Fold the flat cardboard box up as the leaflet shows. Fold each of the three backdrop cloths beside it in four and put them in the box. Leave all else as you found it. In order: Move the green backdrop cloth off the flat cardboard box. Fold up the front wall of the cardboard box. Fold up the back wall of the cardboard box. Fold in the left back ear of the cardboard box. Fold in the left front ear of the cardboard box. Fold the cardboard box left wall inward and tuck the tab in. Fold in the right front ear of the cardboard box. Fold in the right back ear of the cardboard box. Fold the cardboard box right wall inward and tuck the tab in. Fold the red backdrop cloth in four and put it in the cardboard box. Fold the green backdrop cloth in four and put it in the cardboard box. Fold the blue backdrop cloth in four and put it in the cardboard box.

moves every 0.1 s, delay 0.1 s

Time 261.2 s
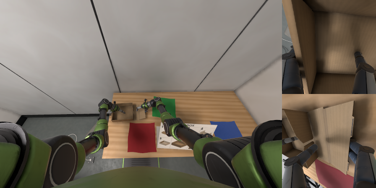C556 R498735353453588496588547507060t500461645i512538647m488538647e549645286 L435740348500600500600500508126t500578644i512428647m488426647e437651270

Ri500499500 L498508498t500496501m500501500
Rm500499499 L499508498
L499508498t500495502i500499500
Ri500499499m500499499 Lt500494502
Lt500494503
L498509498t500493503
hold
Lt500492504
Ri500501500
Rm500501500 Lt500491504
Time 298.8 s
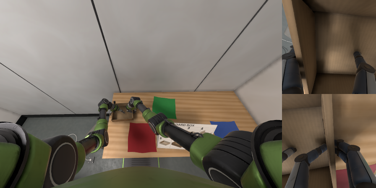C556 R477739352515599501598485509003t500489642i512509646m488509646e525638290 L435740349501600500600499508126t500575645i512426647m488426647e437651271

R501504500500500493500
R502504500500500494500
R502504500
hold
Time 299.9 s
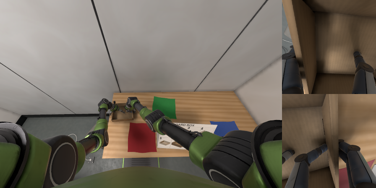C556 R477739352524597502597476508003t500489641i512509646m488509646e521634293 L435740349501600500600499508126t500575646i512426647m488426647e437651271

Re503509496
Re505513494
Re504512495
hold
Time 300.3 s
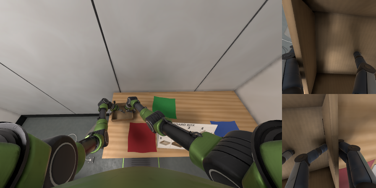C556 R477737352524597502597476508003t500489641i512509646m488509646e522636291 L435738349501600500600499508126t500575645i512426647m488426647e437651270

hold
Lt500493503i500507502
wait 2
R503505500
R503507500
R504508500 Lm500506502
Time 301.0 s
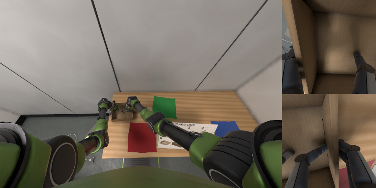C556 R477737352524597502597476508003t500489641i512509646m488509646e523636291 L435738349501600500600499508126t500575645i512426646m488426647e437651270

R504509500 Lt500493503
hold
Rt500511496i500483493m500484493 L501510497
R505509500
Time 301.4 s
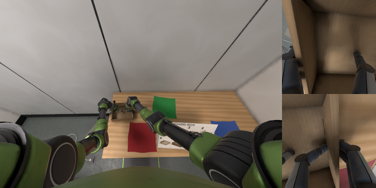C556 R477737353524597502597476508003t500490641i512510646m488510646e522635292 L435738349501600500600499508126t500575645i512426646m488426646e437651271

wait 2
R504508500 Li500506503
hold
Lt500492504
R505509500
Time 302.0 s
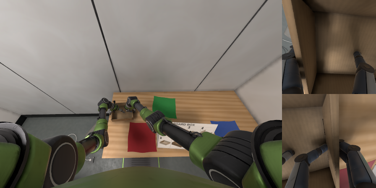C556 R477737353524597502597476508003t500490641i512510646m488510646e522635292 L435738350501600500600499508126t500575645i512426647m488426646e437651271

Li500506502
R505508500
Lt500493502
Li500505502
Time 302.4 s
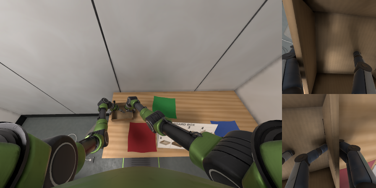C556 R477737353523597502597476508003t500490641i512510646m488510646e522635292 L435738350502600501600498508126t500575646i512426647m488426646e437651271

hold
hold
R505508500500500502500 L501505496m500505503
R505507500499500505500 L501499496
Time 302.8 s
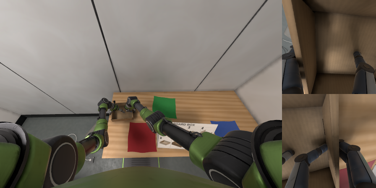C556 R477737353523597502597477508003t500490641i512510646m488510646e522635292 L435738349501600501600499508126t500575645i512426647m488426646e437651271

R505507499499500507500 L502490496
R506506499499500508500 L502480495m500505502
R505506498499500508500 L503472496499499500500i500501500
R505505497499500509500 L503468494t500504498i500497498m500499499
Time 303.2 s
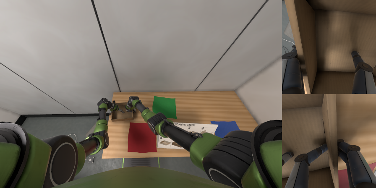C556 R477737352516599501598484508003t500489641i512509646m488510646e527639288 L435734347502600500600498508122t500569648i512431648m488430649e438652266

R505505497499500509500 L504468492t500506498i500496498m500496498
R505505497499500509500 L504469489t500506498i500496499
R504505497499500509500t500513494i500485493 L506471486500500499500
R504504497499500508500 L508473483i500499500m500498499
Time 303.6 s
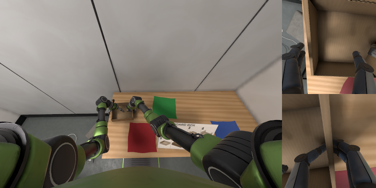C556 R478737352507600501599493509003t500488642i512509646m488509646e530641286 L436724345502600499600498509126t500575646i512426647m488428647e440654260

R504504497499500506500 L512480480500500497500
L516486478500500496500
L521492478500500494500
L524496480500500493500
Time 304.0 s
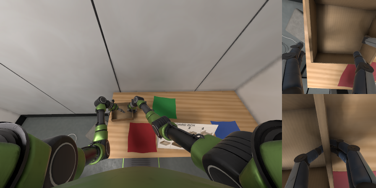C556 R478737352501600500600499509004t500488642i512508645m488508646e532642285 L440718338505600500600495509126t500575646i512426647m488426647e442655253

L528499485500500491500
L530501490501500490500
L531505495501500489500
L530509498501500489500
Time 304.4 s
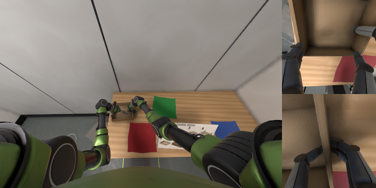C556 R478737352500600500600500509004t500488642i512508645m488508646e532642285 L449717334514599500599486509126t500575646i512426647m488426647e443656248

Rt500515493i500486494m500487494 L526515499501500489500
L522519500501500490500
L515520500501500492500
L509518501
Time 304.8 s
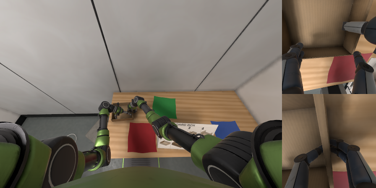C556 R478737352500600500600500509004t500488642i512508645m488508646e532642285 L458722334526597501596474508126t500575646i512426647m488426647e443655249

L504512500
hold
hold
hold
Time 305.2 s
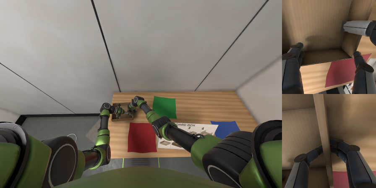C556 R478737352500600500600500509004t500488642i512508645m488508646e532642285 L459726334529596501595471508126t500575646i512426647m488426647e443655250

L501500499
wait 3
L501501500
hold
hold
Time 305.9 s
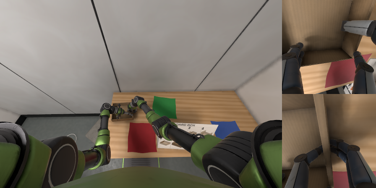C556 R478737352500600500600500509004t500488642i512508645m488508646e532642285 L459726334529596501595471508126t500575646i512426647m488426647e443655250

hold
L499496500500500501500
Rt500516492i500487495 L497492501500500503500
L494486502500500506500
L492483503500500509500
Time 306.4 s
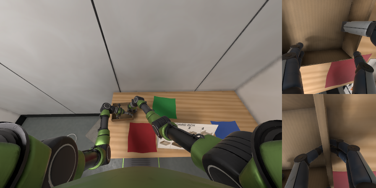C556 R478737352500600500600500509004t500488642i512508645m488508646e532642285 L459725334527596501596473508126t500575646i512426647m488426647e443655250

L488481505500500512500
L485483506500500515500
L482486507499500516500
L481490507499500516500
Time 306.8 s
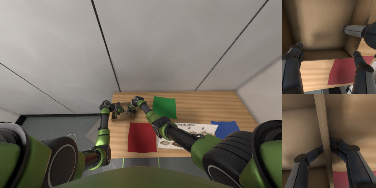C556 R478737352500600500600500509004t500488642i512508646m488508646e532642285 L454719336514599501599486508126t500575646i512426647m488426647e443655250

L480496507499500515500
L481501506499500513500
L486507503499500509500
L492509501
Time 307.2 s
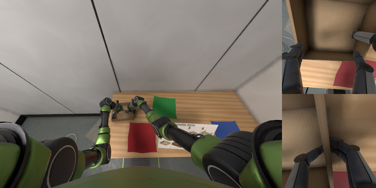C556 R478737352500600500600500509004t500488642i512508646m488508646e532642285 L447718338498600500600502508126t500575646i512426647m488426647e443655252

L497507500
hold
hold
hold
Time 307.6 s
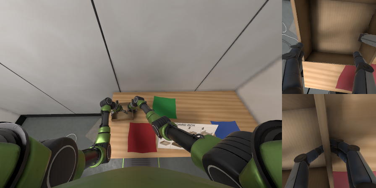C556 R478737352500600500600500509004t500488642i512508646m488508646e532642285 L446721338495600500600505508126t500575646i512426647m488426647e443655252

hold
L501501499
L501502499
L501504499
L500505500
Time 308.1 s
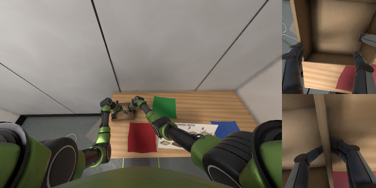C556 R478737352500600500600500509004t500488642i512508646m488508646e532642285 L446721338495600499600505508126t500575646i512426647m488426647e443655252

L500505500
L500505500
L500505499
R502504497 L500507499500500500500
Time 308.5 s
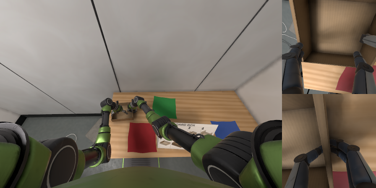C556 R478737352500600500600500509004t500488642i512508645m488508646e531642286 L446722339495600500599505509126t500575646i512426647m488425646e443655253

Rt500517492m500488495
L500506499
Lm500502501
L499505499
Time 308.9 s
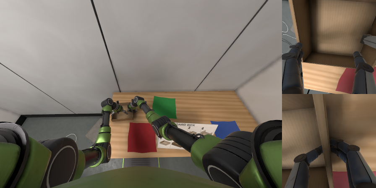C556 R477737352500600500600500509004t500488642i512508645m488508646e531642286 L446723339493600500599507509126t500575646i512425646m488425646e443655253

hold
Li500502501
L499504499t500496500i500506501m500506501
L498500499t500488500i500513501m500514501
R502503498 L498495498500500496500
R502502499 L498487498500500495500t500490499i500513500m500513500
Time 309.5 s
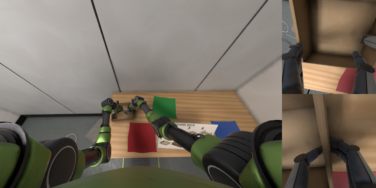C556 R478737352500600500600500509004t500488642i512508646m488508646e531642286 L445723339492600500599508509121t500568646i512429646m488430646e443655253

L499480497500501495500t500490499i500513500m500514500
R503502499 L498474496500501496500t500489500i500512500m500512500
R502502499 L497473493500501496500t500488500i500512500m500513500
L497475489500501496500t500488500i500513500m500513500
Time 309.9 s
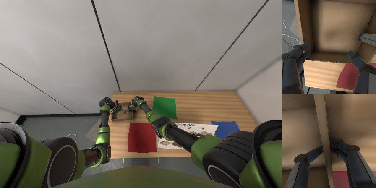C556 R478737352500600500600500509004t500488642i512508646m488508646e532642286 L445717338497600500600503508092t500555646i512445646m488446646e443655251

R500502499 L496478485500502497500t500488500i500512500m500513500
R498502498500501500500 L496482480500502497500t500499500i500501500m500501500
R496502498500502500500 L496485477500502498500t500493500i500505500m500506500
R494502497 L497489475500502498500t500497500m500504500
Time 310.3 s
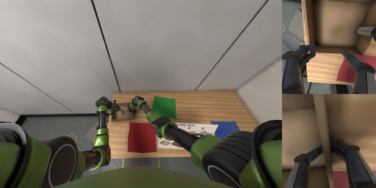C556 R477737352501600500600499508004t500488642i512508646m488509646e531641286 L444710333501600500600499506072t500545646i512455646m488457646e444656247

R492502496500503500500 L497492473500502499500t500495500i500505500
R491502495 L499495472500502499500i500502500m500501500
R490502494500503500500 L501498471t500490499i500507500m500507500
R490502494500503501500 L504500471499502500500t500499500i500503500m500501500
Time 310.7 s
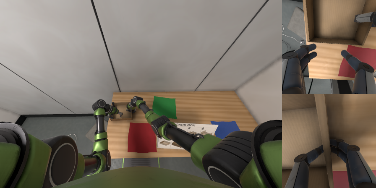C556 R475737352501600500600499505004t500488642i512509646m488509646e530641286 L443707325503600500600497504063t500540646i512460646m488461646e445656239

R490502494499503501500 L506500472t500494499i500505500m500505500
R491502495 L507501473500502500500t500504500i500499500m500498500
R493502495499502500500 L508502474500502500500t500503500
R495502496500502500500 L508503477
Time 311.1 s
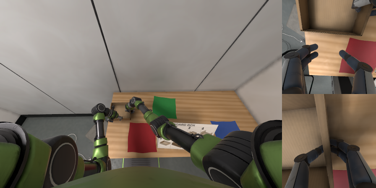C556 R471737351500600500600500503004t500488642i512509646m488509646e528640286 L444708316503600500600497502056t500537645i512463646m488464646e447655231

R497502496 L507502482
L505501488500501500500
hold
hold
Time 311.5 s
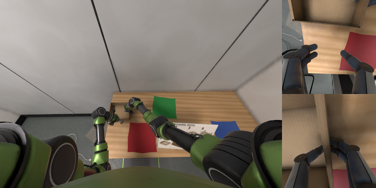C556 R470737351501600500600499501004t500488642i512509646m488509646e528640286 L446708311503600500600497501060t500539645i512462646m488462646e448655227

hold
hold
R500499499500500500500
hold
hold
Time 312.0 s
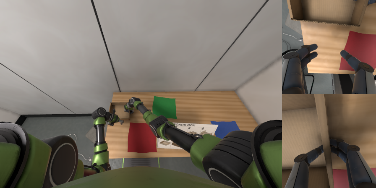C556 R470737350501600500600499501004t500488642i512509646m488509646e528640285 L446708310503600500600497501060t500539645i512462646m488462646e448655226

hold
R501500499t500510495i500492497m500493497
Rt500502499i500498499m500499499 L501500499
Rt500499500i500501500m500501500
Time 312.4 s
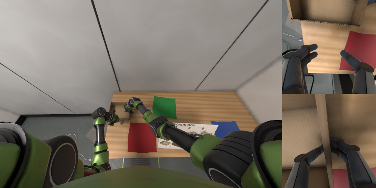C556 R470737350501600500600499501005t500487642i512509646m488509646e528640285 L446708310503600500600497501060t500539645i512462646m488462646e448655226

Rt500498500i500502500m500502500
Rt500497500i500504500m500503500
Rt500493501i500509500m500509500
Rt500480502i500519500m500519500
Rt500474503i500525501m500525501
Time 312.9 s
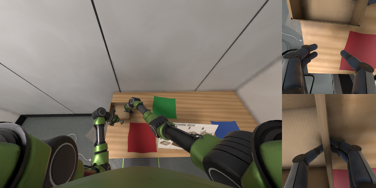C556 R470737350501600500600499501013t500483642i512513646m488513646e528640285 L447708310503600500600497501060t500539645i512462646m488462646e449655226

Rt500480502
Rt500485501
Rt500490501
Rt500492500
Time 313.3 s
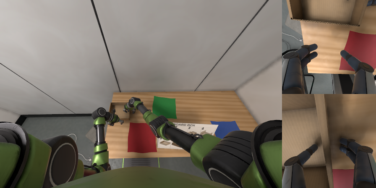C556 R470737351501600500600499501061t500459645i512537647m488537647e528640286 L446708310503600500600497501060t500539645i512462646m488462646e448655226

Rt500494500
Rt500496500
Rt500498501
Rt500500501
R501498498t500501501
R501492498t500502500
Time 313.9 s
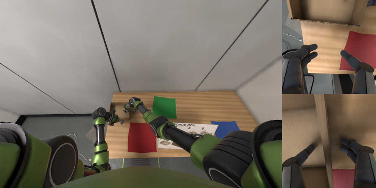C556 R470736351500600500600500501067t500454646i512538647m488538647e528640285 L446708310503600500600497501060t500539645i512462646m488462646e448655226

R501483497t500503500
R501470498500500500500t500505500
R503461496t500505500
R507456494
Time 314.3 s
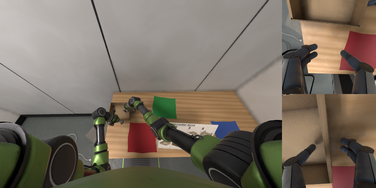C556 R470732350501600500600499501064t500457646i512538647m488538647e530643282 L447708310503600500600497501060t500539645i512462646m488462646e449655226

R513458490
R519465483
R524474475
R525483468
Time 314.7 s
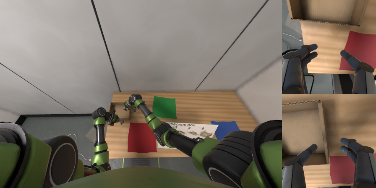C556 R474718347500600500600500501061t500460646i512538647m488538647e537649272 L447708310503600500600497501060t500539645i512462646m488462646e448655226

R525490462
R523494458
R521496456
R519497456
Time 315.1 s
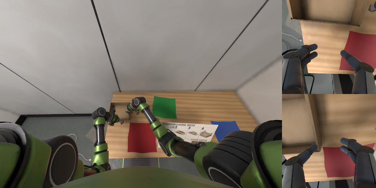C556 R481715337500600500600500501061t500460646i512538647m488538647e543653263 L446708310503600500600497501060t500539645i512462646m488462646e448655226

R519498455
R518499455
R518499455 L503500499
R517500455 L510502500
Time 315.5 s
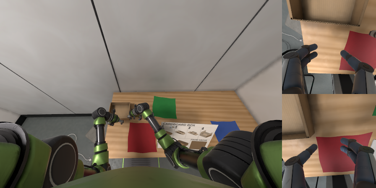C556 R488714321501600500600499501061t500460646i512538647m488538647e552656246 L446708310503600500600497501060t500539645i512462646m488462646e448655227

R518501455 L519505500
R518502455 L530509501
R518504455 L537511501
R517506455 L542513501
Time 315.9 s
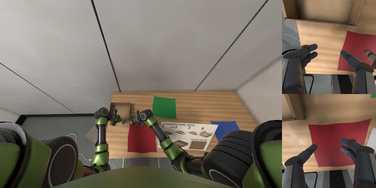C556 R493714307501600500600499501061t500460646i512538647m488538647e560655234 L453710311502600500600498501060t500539645i512462646m488462646e447655226

R517508456 L544514501
R516509456 L544515501
R515510456 L544515501
R513512455 L544515501
